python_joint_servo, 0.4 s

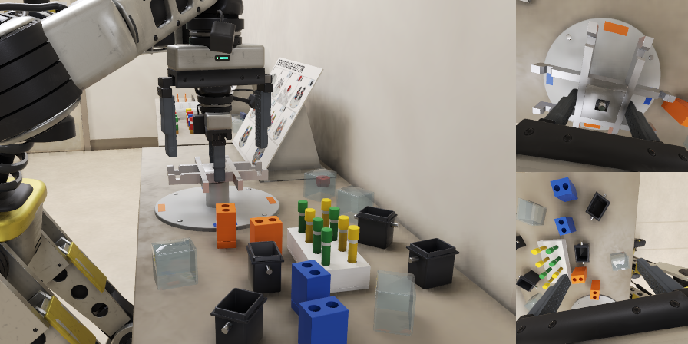R joints 76 81 -51 129 -75 111 -51, 300 -320 220, 0 0 -100, -98 -20 0, 110. L joints 95 23 -102 116 -90 79 -88, 340 38 81, 0 0 -100, 0 -100 0, 74. Torso joints 332. Base. Camera 226 -960 367, 19 94 -28, 98 -20 0
right.servo_j([1.325, 1.409, -0.890, 2.252, -1.314, 1.931, -0.894])
right.gripper.move(0.110)
left.servo_j([1.658, 0.405, -1.783, 2.021, -1.573, 1.375, -1.534])
left.gripper.move(0.074)
torso.move(0.332)
base.move(0.000, 0.000, 0.000)

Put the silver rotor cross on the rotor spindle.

right.servo_j([1.334, 1.403, -0.884, 2.247, -1.304, 1.944, -0.890])
left.servo_j([1.669, 0.403, -1.798, 2.023, -1.569, 1.361, -1.533])
left.gripper.move(0.063)
torso.move(0.328)
